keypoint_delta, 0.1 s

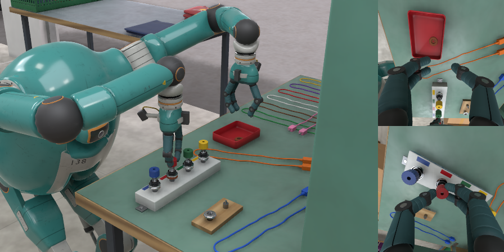R -44 608 1099, 0 100 0, 17 0 99, 15, tips 0 -16 144, 12 15 146, -12 16 146. L 161 578 1347, 0 100 0, 76 0 -65, 40, tips 0 29 145, 12 -28 146, -12 -28 146. Base. Camera 704, 0 42 91, 100 0 0

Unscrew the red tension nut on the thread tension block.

R502500498512500516488500486t500512495i500490497m500488496 L500500500504501496497500502t500500500i500501500m500501500 B500500500
